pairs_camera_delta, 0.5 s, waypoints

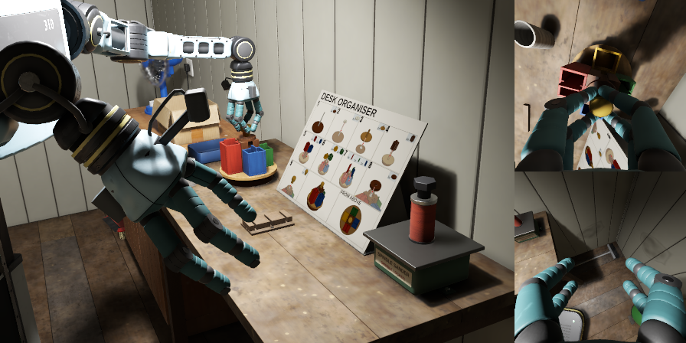R -24 68 508, 72 64 26, 3 35 -94, 69, tips 19 -42 131, 19 43 131, -19 42 131, -19 -42 131. L -33 -127 1540, 6 94 34, 76 -26 60, 0, tips 21 5 129, 19 -11 131, -19 -8 130, -19 12 131. Base. Camera 567, -5 -94 -34

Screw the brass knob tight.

R: position x=+1 y=-1 z=+2 rotation rx=-0.1 ry=+0.0 rz=+0.1 grip=+1 thumb thumb_x=+0 thumb_y=+0 thumb_z=+0 index index_x=+0 index_y=+0 index_z=+0 middle middle_x=+0 middle_y=+0 middle_z=+0 ring ring_x=+0 ring_y=-1 ring_z=+0 | L: position x=-12 y=-26 z=-24 rotation rx=+0.0 ry=+0.2 rz=+0.0 grip=+36 thumb thumb_x=-2 thumb_y=+22 thumb_z=+2 index index_x=+0 index_y=-18 index_z=+0 middle middle_x=+0 middle_y=-21 middle_z=+1 ring ring_x=+0 ring_y=+17 ring_z=+0 | base forward=+0 left=+0 turn_left=+0.0
